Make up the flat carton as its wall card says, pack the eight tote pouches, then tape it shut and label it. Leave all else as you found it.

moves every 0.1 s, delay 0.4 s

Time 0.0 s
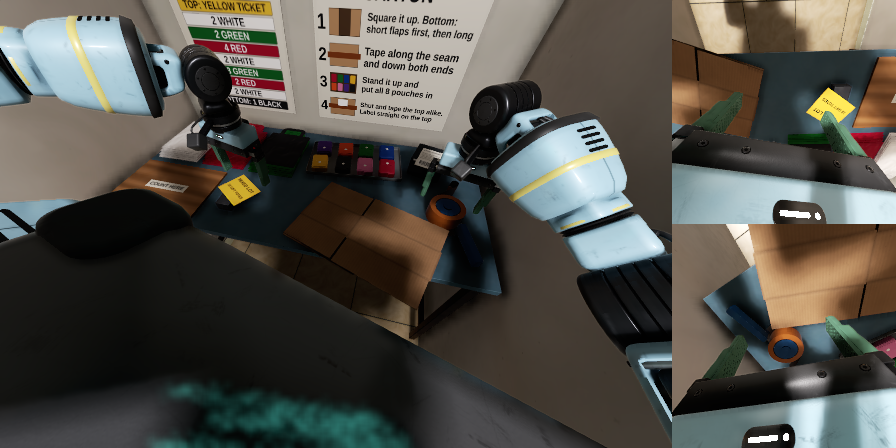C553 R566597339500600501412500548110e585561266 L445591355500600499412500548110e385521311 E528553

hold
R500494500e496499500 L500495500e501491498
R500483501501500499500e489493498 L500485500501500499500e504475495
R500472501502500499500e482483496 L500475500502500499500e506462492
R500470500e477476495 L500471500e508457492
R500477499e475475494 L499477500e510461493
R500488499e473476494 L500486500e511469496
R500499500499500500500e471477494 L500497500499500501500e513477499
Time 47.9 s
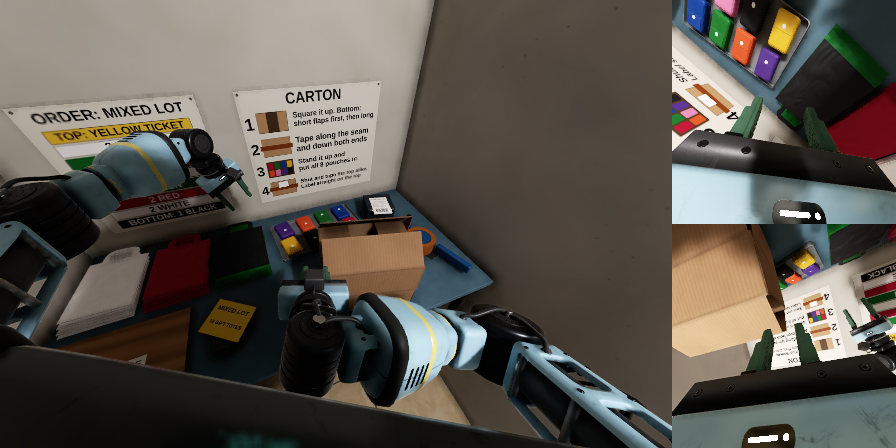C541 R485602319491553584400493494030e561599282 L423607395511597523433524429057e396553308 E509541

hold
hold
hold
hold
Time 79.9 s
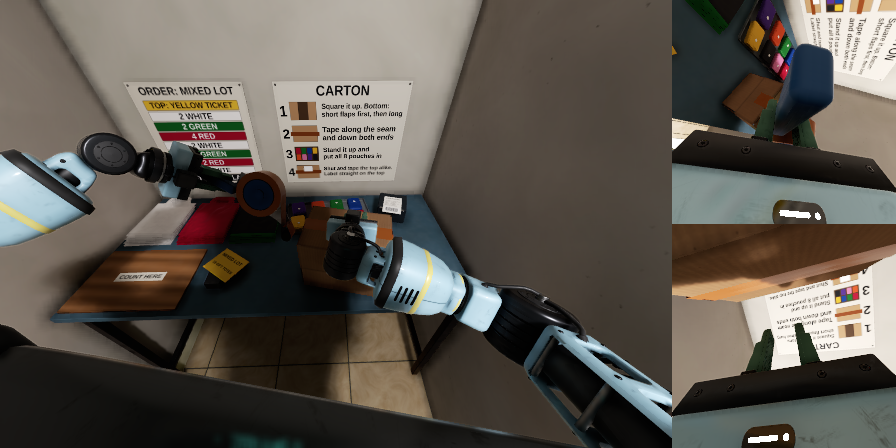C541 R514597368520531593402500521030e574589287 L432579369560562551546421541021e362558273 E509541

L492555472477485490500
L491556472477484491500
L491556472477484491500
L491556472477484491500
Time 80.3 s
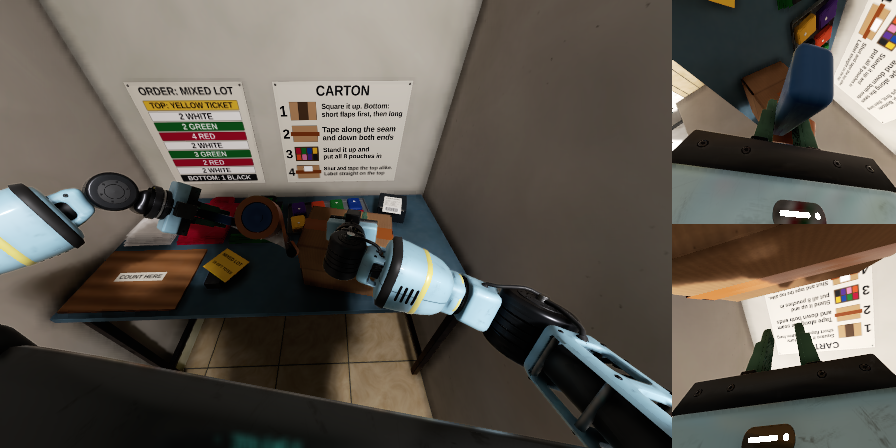C541 R514597368520531593402500521030e574589287 L428603356561569539518440578021e359558266 E509541

L491553472477484492500
L491550472477483493500
L491545474479484494500
L495526483488490496500e501503501
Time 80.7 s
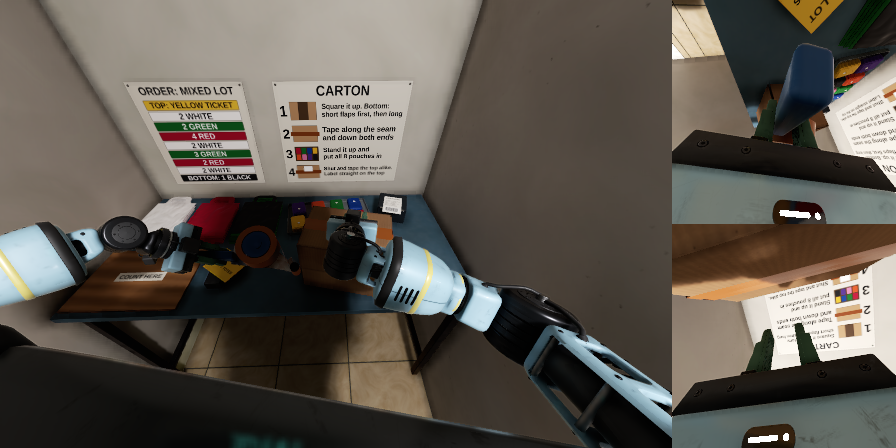C541 R514597368520531593402500521030e574589287 L424628344561574528491471595021e359561263 E509541

L499507494
hold
hold
hold
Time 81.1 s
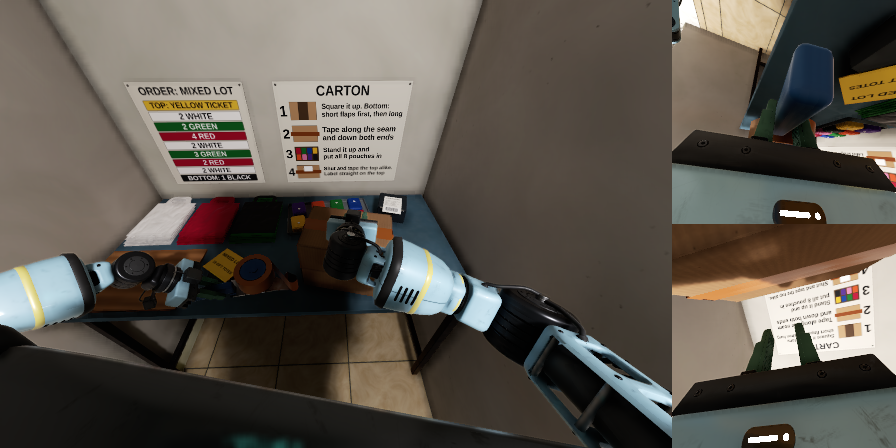C541 R514597368520531593402500521030e574589287 L421646335561577520470500595021e359565263 E509541

hold
hold
L501497501
hold
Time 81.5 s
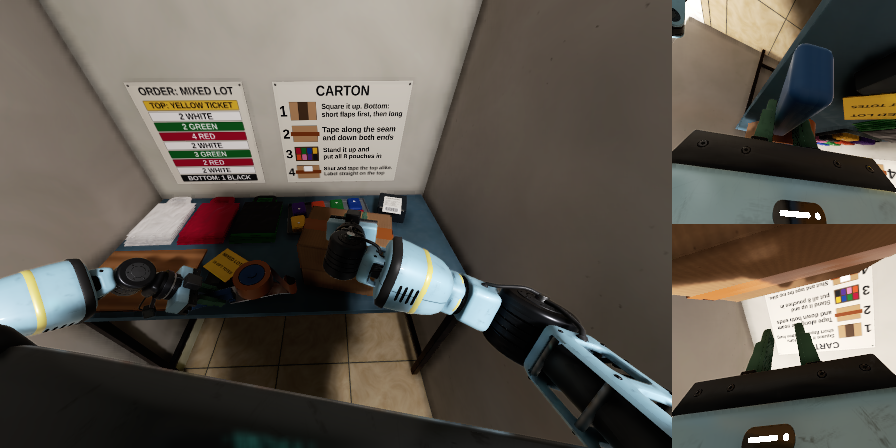C541 R514597368520531593402500521030e574589287 L421646334561577520469500595021e359564263 E509541

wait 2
L504517501
L506534501
L505534499
L502521500500500500528
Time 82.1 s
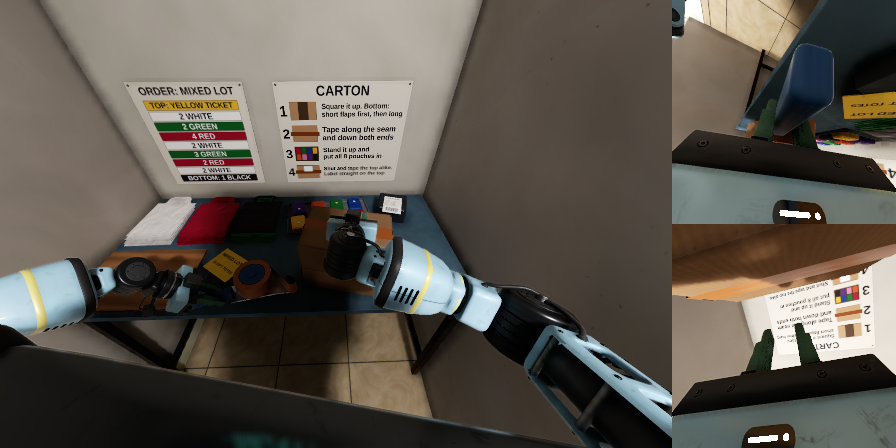C541 R514597368520531593402500521030e574589287 L421646335561577520469500595021e359564263 E509541

L501509500
hold
hold
hold
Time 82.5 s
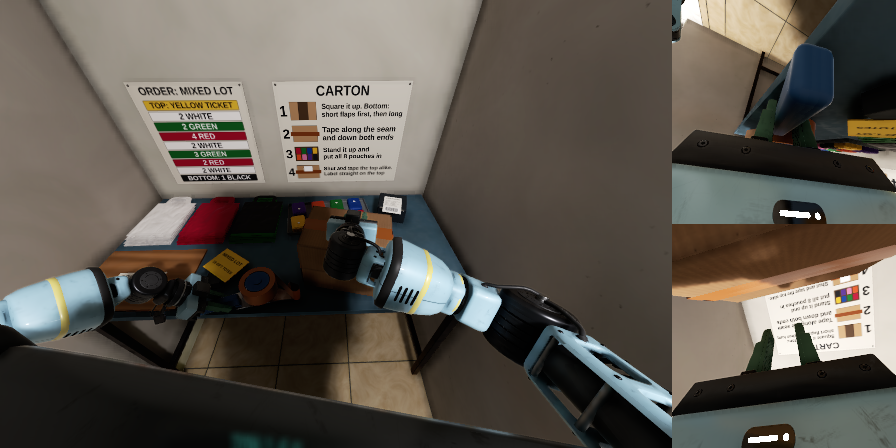C542 R514597368520531593402500521030e574589287 L423658335561577520469501595021e363572266 E509541

hold
hold
hold
hold
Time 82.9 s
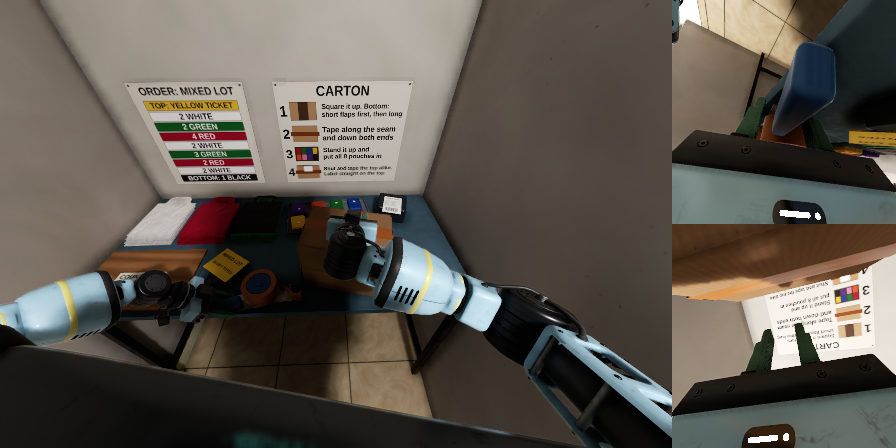C541 R514597368520531593402500521030e574589287 L423659335561577520469501595049e363573267 E509541

L499501499
hold
L500500500
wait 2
L498483500
L496465500
L495457500
L496461499
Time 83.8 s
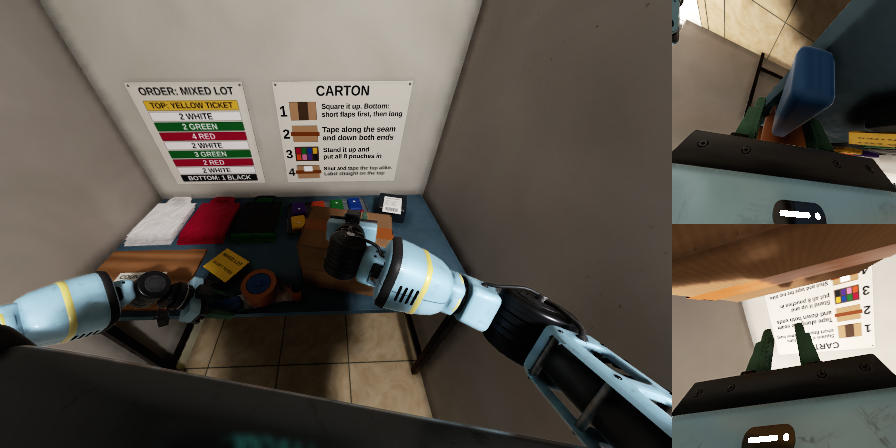C541 R514597368520531593402500521030e574589287 L423659335561577520469501595049e363573266 E509541

L497477499
L499492500
hold
hold
